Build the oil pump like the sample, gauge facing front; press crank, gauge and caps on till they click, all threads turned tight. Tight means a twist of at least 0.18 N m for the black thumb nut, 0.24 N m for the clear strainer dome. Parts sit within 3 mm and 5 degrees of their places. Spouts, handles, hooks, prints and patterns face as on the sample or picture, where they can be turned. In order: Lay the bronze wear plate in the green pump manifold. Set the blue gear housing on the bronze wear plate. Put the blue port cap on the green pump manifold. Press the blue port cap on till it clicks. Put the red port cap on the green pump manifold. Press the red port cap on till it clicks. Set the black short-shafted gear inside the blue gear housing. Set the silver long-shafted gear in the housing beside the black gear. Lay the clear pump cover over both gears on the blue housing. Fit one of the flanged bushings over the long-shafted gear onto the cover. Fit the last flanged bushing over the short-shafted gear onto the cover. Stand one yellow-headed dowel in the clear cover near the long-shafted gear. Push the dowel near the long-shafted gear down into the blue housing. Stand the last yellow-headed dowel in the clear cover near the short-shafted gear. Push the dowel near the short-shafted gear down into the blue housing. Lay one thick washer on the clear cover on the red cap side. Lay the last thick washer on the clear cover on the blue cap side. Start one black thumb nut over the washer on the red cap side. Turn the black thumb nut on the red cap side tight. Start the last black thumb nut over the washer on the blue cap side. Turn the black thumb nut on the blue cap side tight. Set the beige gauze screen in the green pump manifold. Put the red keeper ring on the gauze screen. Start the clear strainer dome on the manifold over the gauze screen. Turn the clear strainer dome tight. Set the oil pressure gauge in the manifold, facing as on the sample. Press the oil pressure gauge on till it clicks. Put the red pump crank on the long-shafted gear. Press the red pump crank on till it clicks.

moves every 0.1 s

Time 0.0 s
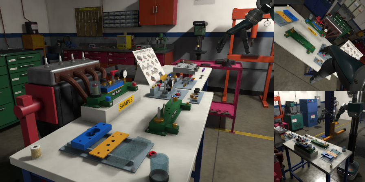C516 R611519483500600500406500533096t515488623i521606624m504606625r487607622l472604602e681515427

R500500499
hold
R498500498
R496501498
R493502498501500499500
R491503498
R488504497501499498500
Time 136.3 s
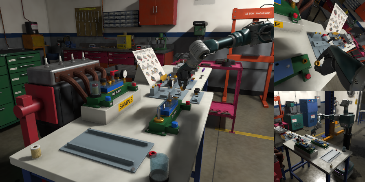C516 R559566504500600502467498594010t515529625i515562626m506544566r490542559l479540553e647500501

R477483465500481500500
R477483465499480500500
R477483464499480500500
R478483464500481501500
R478484464500481501500
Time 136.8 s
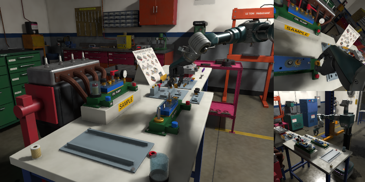C516 R547557486499600502436498577010t515529625i515562626m506544566r490542559l479540553e639499501

R478485466500481500500
R480489469500481500500
R482496472499481500500e487481498
R486503476499481501500e489483498
R488509481500481501500
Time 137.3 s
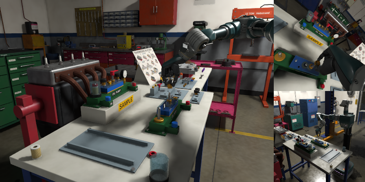C516 R538555471499600501414498551010t515529625i515562626m506544566r490542559l479540553e631493501

R492519485500481500500
R495525490500482500500
R498524494500485501500
R500519496500490501500
R501512498500494500500
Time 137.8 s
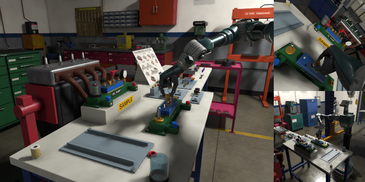C516 R536566468498600501404498527010t515529625i515562626m506544566r490542559l479540553e630497501

R500507499500497500500
hold
hold
hold
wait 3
R501502498
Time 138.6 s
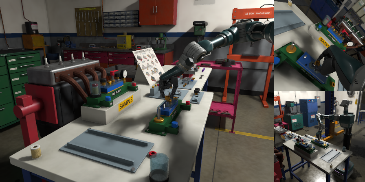C516 R535567468498600501403498525010t515529625i515562626m506544566r490542559l479540553e630498501

R501504498499500501500
R501505498
R500505499
R500507499
R501509499
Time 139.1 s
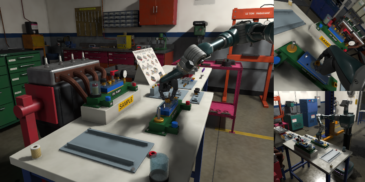C516 R535570468498600500403498525010t515529625i515562626m506544566r490542559l479540553e630499501

R501507499
R500504499
hold
hold
Rt500507498i501495499
Rt500506498i501496499m500500501l500500501
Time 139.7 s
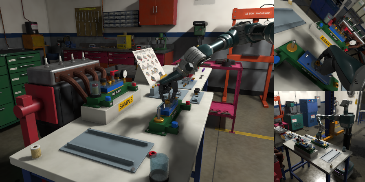C516 R535572468497600500403498525010t515528625i515562626m506544566r490542559l479540553e630500501

Rt500504499i501497499
Rt500501500i500499500l501500500
R501499498t500499500i499500500m500500499l500500499
Rt500499500i499501500m500500499
Rt500498500i499501499
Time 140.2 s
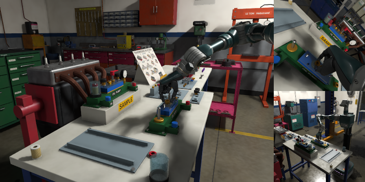C516 R535572468498600500403498525012t515527624i515564626m506544566r490542559l478540553e630500501

R501499499t500497500i500502499
R501498499t500496500i500504500
R501494498t500498500l500500501
R502491498t500501500m500500502r500499503l501499502
R502492498i500501500r500499505l501498503
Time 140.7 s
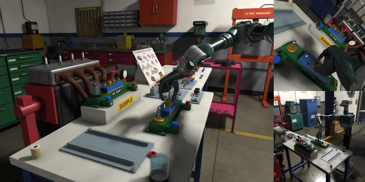C516 R536570468498600500403498525017t515524624i515568626m506544566r490541560l478540554e630499501

R502495498501500501500m500500502l501498503
Rm500500502r500499503
R501499498m500500502r500500502l500500502
Rm500500502
Rm500500502r500500501
Rt500503500i500496500m500500505l500501502
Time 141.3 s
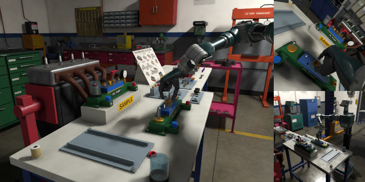C516 R536569468497600501403497525016t515526625i515568626m507544571r490540565l479538558e631499501

Rt500506500i500494500
Ri500494500
Rt500505500i501494500
Rt500505500i501494500
Rt500505500i501494500
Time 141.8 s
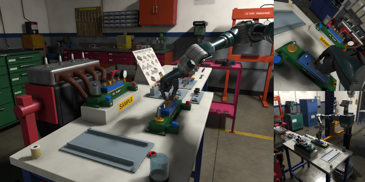C516 R536569468497600501403497525003t515533625i516559626m507544574r491540566l479539560e631499501

Rt500505500i500494500
Rt500505500i501494500
Rt500505500i501494500
Rt500505500
Rt500502499i500496499
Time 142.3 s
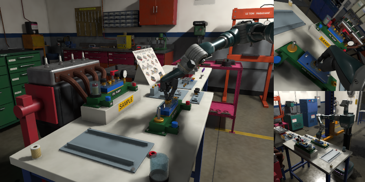C516 R536569468497600501403497525000t515539625i517551626m507544574r491540566l479539560e631499501

R501502499t500507498i500493498m500500499l500500499
R501505499t500506498i500495498m500500497r499501498l500500498
R501507499r500500497l501500497
R500507498m500500497r500500497
R500509498t501509497i502492497m500500497r500500497l500500498
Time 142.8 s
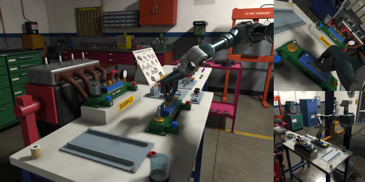C516 R537571468496600501403496525000t515540625i517550625m507544571r490540563l479539557e631500501

R500510499t501513496i502488496m500500497r500500497l500500498
R500510499m500500497r500500497l500500498
Rm500500497r500500497l501501498
R501510499t501509497i501494498m500500497l501501498
Rt501506499i500499500m500500499r499502500l500501499
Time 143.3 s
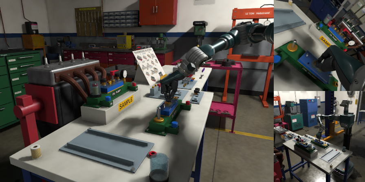C516 R536572468496600501403496525000t514539625i517548625m507544567r490540559l479540554e630501501

R501506499t501505499i500501500m500500503r500501502l500500502
R501503498t502504499m500500505r500500504l500499504
R501501499t501504499i499502500m500500505r500499505
Ri500502501m500500504l500499503
R501500498r500500503
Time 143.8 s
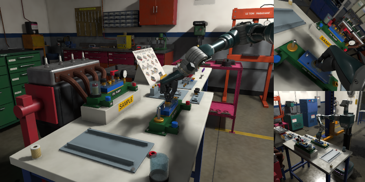C516 R536572468497600501403497525000t514539625i517550625m507544572r490540564l478539558e631500501

Rm500500502l500500502e500497501
Rt502513496i502488495m500500499r500500499l501500499
Rt501511497i501492497m500500497r500500497l501501498
Ri501490496
Rm500500497r500500497l500500498
Rm500500497l500500498
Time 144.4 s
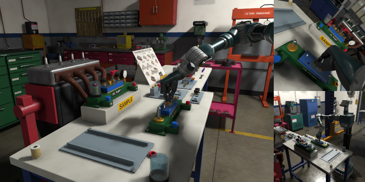C516 R536572468497600501403497525000t514541625i517551625m507544570r490540563l479540557e630500501

R501499498r500501498
R501497498l500501498
R500491499m500500499r500501499
R500483500500501499500i502491497m500500499r499501499
R499476505t502511496i502490497m500500498r499501498l500500499
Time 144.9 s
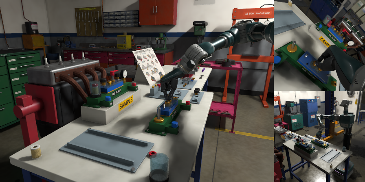C516 R536568468497600500403497525000t514541625i517551625m507544567r490542560l479541554e631498501

R499474510500502498500t502512496m500501498
R499480512499502498500t502508497i501493497l500500499
R499488511t501502499i499501500m500500502r500499502l501500502
R499494508500501499500m500499505r500499504l501499504
R499497504t501503499m500499506r500499505l501499504
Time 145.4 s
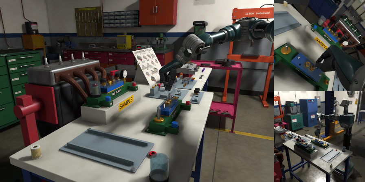C516 R536560474500600500404500528000t514539625i517550625m507544568r490541561l479540555e634495501

Rm500500505r500499504l500499504
Rm500500504r500499503
R501499498
Rt501503499r500500501
hold
Rr500500501
Ri500503501
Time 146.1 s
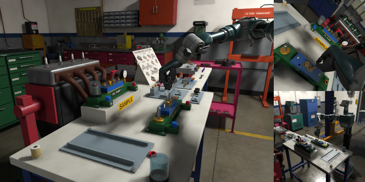C516 R536559474500600500404500528000t514538625i517550625m507543574r490540566l478539559e633495501

Rt500494501i499515503m499501507
Rt500477503i501533504m498507528
Rt501461501i503544500m498532546
Rt502462499i506542497m500557542
Rt501469495i506526495m500555522l501500501
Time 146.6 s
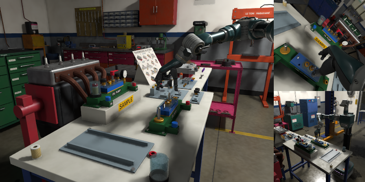C516 R536559474500600500404500528075t515500626i521596627m504584625r490540566l478539559e633495501

Ri504515496m502528506
Rm501513499
Rt500497499
Rt500504501i501501499m501500499
R500500505500501500500t500512502i501495500m501492500
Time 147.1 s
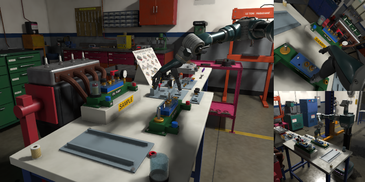C516 R536559474500600500404500528096t515490623i523601626m506604625r490540566l479539560e633495501

R499500513500502501500t500516501i501490500m500487500
R497501526501505501500t500513500m500487500
R496503538501507501500t500510500m500488500
R495504548501508500500t500511500i500495499m500488500
R495503552500509500500t500514500i500490499m500488500e504500500
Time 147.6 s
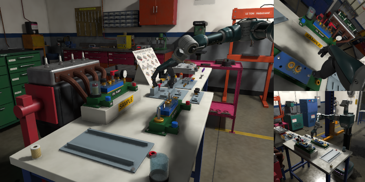C516 R533561493499600500408499538061t515510625i524589626m506584625r490540566l479539560e636496501

R494502553501509501500t500512500i500489500m500488500e500499500
R494502552501509501500t500510500i500489500m500488500e497500500
R495504552501509501500t500509500i500488500m500488500e493500500
R494503552501509501500t500509500i500488500m500493500
R494503552501509501500t500503500i500489500m500495500
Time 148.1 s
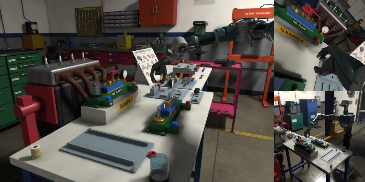C516 R530563521498600501415498553028t515526625i524570625m506568625r490540566l479539560e633496501

R495503552501509501500t500503500i500495500m500497500
R495503552501509501500i500499500m500498500
R494503552502509501500t501510498i499496499m500495499r500500498l500500498
R494503547502508501500t500501500i500499500m500499500r501500500l500500499
R496504539501508501500i500499500m500501500l500500501
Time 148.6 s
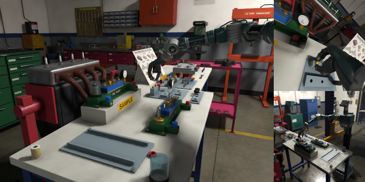C516 R527565548497600502424496565018t516531624i524565625m506563625r490540566l479539559e623498501

R498506527501506501500r500500501l500500501
R499509514501504501500t500499500m500501500
R500508505501503501500
R501505500
hold
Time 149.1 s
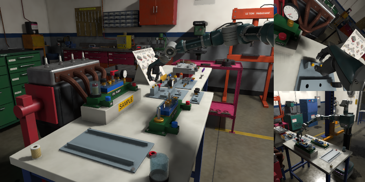C516 R526569554496600503428495570021t515529624i524565625m506565625r490540566l479539560e618501500

R500500498
hold
hold
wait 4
R502498497
hold
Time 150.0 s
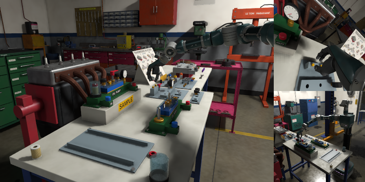C516 R526569554496600503428495570021t515529624i524565625m506565625r490540566l479539560e618501500

hold
hold
R500505498
R500512497
R501517497
R502518498
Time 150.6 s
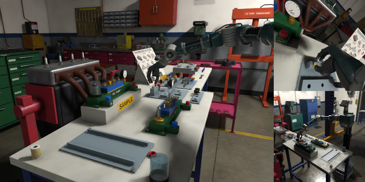C516 R526572554496600503428495569021t515529624i524565625m506565625r490540566l479539560e617503500

R502515498
R501511498
R500506498
R500503498
R501500498
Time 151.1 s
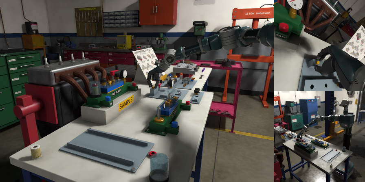C516 R526579554496600503428495569021t515529624i524565625m506565625r490540566l479539560e616505499

hold
R501499498
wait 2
Rt500505500i500495500m500495500
hold
Ri500495500m500495500
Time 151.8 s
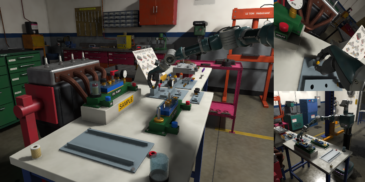C516 R526579554496600503428495569015t515532624i524562625m506562625r490540566l479539560e616505499

Rt500504500i500495500m500495500
Rt500504500i500495500m500495500
Rt500504500i500495500m500495500
Rt499500500i500494500m500501500
Rt500502499i500499499m500499499
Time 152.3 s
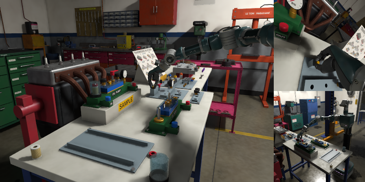C516 R526579554496600503428495569007t515535625i524556626m506557626r490540566l479539560e616505499

Rt500507498i499498499m500497499r500500498l500500499
Rt501506498i499500499m500496499r500500497l501500497
R501495498
R501487498i499498499r500500497l501500497e498493501
R501479498
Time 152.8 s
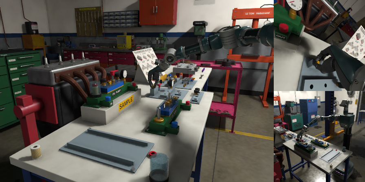C516 R526577554496600503428495569006t516536624i524556626m507557626r490540563l479539557e616504499

R501475497r500501498l500501498
R501472497
R501468497500499499500
R502469486500498499500
R505476466500497500500
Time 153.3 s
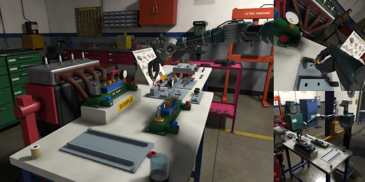C516 R526563552497600503427496569006t516536624i523556625m507557626r490541561l479540555e620498500

R509484449500497500500
R511490442500496500500i500497499r500501499l500500499
R510495441500496500500t500506498r500501498
R509497441499497499500m499497498
R509496441499497499500l500501499
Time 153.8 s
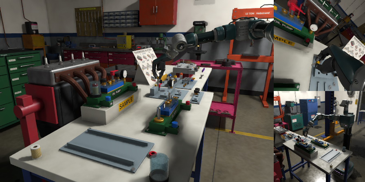C516 R531558524496600503423495564005t516536624i524556625m506557625r490542560l479540554e634495501

R510496441500496500500r500500499
R510497441500496500500m500497499e509499500
R510497441499496500500e502496499
R509497444499497499500
R508497449499497499500
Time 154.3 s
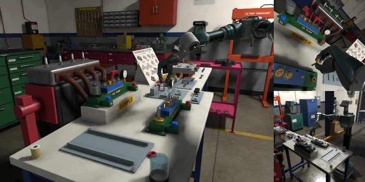C516 R536557497496600503420495559005t516536624i524556625m506556625r490542559l478541553e637494501

R506500460500497500500
R505506473500498500500
R503509486
R501507494499499499500
R500503498
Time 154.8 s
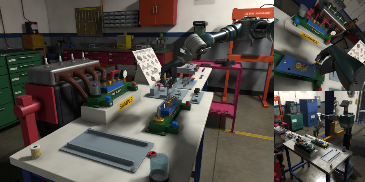C516 R538559483496600503418495557005t516536624i524556625m506556625r490542559l478541553e634495501

hold
R501500498
hold
hold
Rt499506499i499497499
hold
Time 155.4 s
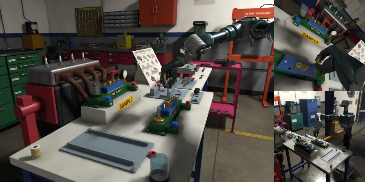C516 R538559482497600502417496556005t515536624i524556625m506557625r490542559l478541553e634495501

R500499499
hold
hold
hold
R500500499
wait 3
R500503499501500500500
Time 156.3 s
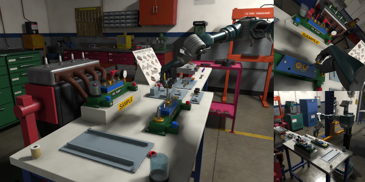C516 R538560483497600502417496556005t515536624i524556625m506557625r490542559l478541553e634495501

R499506499501500499500
R499507499501500498500
R500505499
R500504499
R501503498
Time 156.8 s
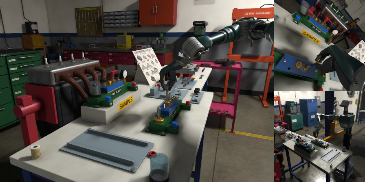C516 R537563483499600503417497556005t515536624i524556625m506557625r490542559l478541553e632495501

R501502498
R500502499
R500502499
R500502498
hold
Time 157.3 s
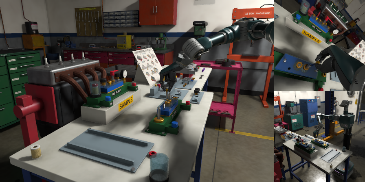C516 R537564483498600503417497556005t515536624i524556625m506557625r490542559l478541553e632496501

hold
R501501499
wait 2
R501501499
hold
R500501499
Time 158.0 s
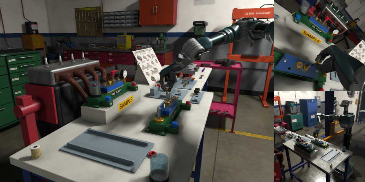C516 R537564483498600503417497556005t515536624i524556625m506557625r490542559l478541553e632496501

R500502499
hold
R501502498
R502502498
R503501499
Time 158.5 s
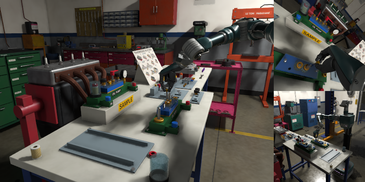C516 R537564483498600503417497556005t515536624i524556625m506556625r490542559l478541553e632496501

hold
R501501500
hold
R500501498
hold
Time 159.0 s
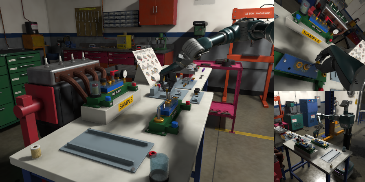C516 R537564483498600503417497556005t515536624i524556625m506556625r490542559l478541553e632496501

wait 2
Rt500503499i500498499m500498499
Rt500499500i500499500m500499500
Ri500501500m500501500
R502500498t500499500i500502500m500502500
Rt500498500i500503500m500503500
